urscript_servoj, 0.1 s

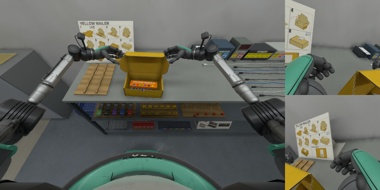R joints 50 37 -35 68 109 -55 5, 616 -143 1035, -15 87 -47, 98 20 5, 66, tips 14 6 124, 21 87 126, 4 87 126, -12 88 121, -27 90 109. L joints 50 37 -35 68 109 -54 5, 619 136 1034, -14 -87 -46, -98 19 -6, 67, tips 14 -6 124, 21 -88 126, 4 -88 125, -12 -88 121, -28 -90 109. Torso joints 313. Base. Head 0 50. Camera 102 0 1360, 59 0 -80, 0 -100 0
servoj([0.8728, 0.6512, -0.6165, 1.1922, 1.9085, -0.9541, 0.0832]) # right
rq_move(80) # right
set_thumb([0.014, 0.006, 0.124]) # right
set_index([0.021, 0.087, 0.126]) # right
set_middle([0.004, 0.087, 0.126]) # right
set_ring([-0.012, 0.088, 0.121]) # right
set_little([-0.027, 0.090, 0.109]) # right
servoj([0.8681, 0.6376, -0.6128, 1.1938, 1.8986, -0.9380, 0.0808]) # left
rq_move(77) # left
set_thumb([0.014, -0.006, 0.124]) # left
set_index([0.021, -0.088, 0.126]) # left
set_middle([0.004, -0.088, 0.125]) # left
set_ring([-0.012, -0.088, 0.121]) # left
set_little([-0.028, -0.090, 0.109]) # left
set_torso([0.313])
set_base([0.000, 0.000, 0.0000])
set_head([-0.0013, 0.8740])

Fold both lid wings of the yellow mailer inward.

servoj([0.8869, 0.6393, -0.6308, 1.1977, 1.8998, -0.9787, 0.0837]) # right
set_thumb([0.015, 0.006, 0.124]) # right
set_middle([0.004, 0.087, 0.125]) # right
servoj([0.8730, 0.6310, -0.6240, 1.2119, 1.8914, -0.9585, 0.0802]) # left
rq_move(80) # left
set_thumb([0.015, -0.006, 0.125]) # left
set_index([0.021, -0.087, 0.126]) # left
set_middle([0.004, -0.089, 0.125]) # left
set_ring([-0.012, -0.088, 0.122]) # left
set_base([0.000, 0.000, 0.0001])
set_head([0.0007, 0.8726])
